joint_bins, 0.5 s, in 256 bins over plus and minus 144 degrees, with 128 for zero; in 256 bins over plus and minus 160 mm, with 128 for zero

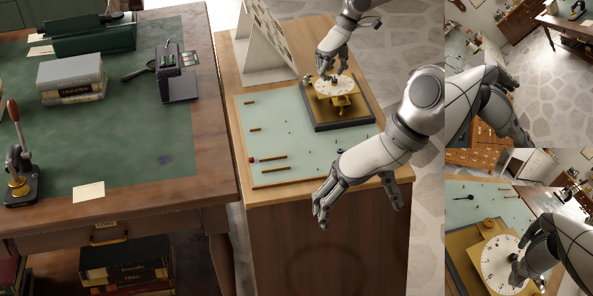R joints -9 88 -5 91 110 -46 -41, 481 -669 112, -1 -3 -100, 89 46 -2, 14, tips 16 29 122, 18 72 124, 7 47 80, -11 44 71. L joints 73 66 -42 121 70 -96 65, 634 236 435, 0 0 -100, -100 0 0, 104, tips 9 10 133, 25 -112 135, 6 -113 135, -11 -113 131. Torso joints 735. Base. Camera 830 1005 1172, 1 -80 -60, -99 9 -13

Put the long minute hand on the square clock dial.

134 125 128 128 131 118 116 35 128 128 128 128 128 128 128 128 128 128 128 128 128 128 128 128 128 128 128 255 128 128 128 128 128 128 128 128 128 128 128 128 128 128 128 128
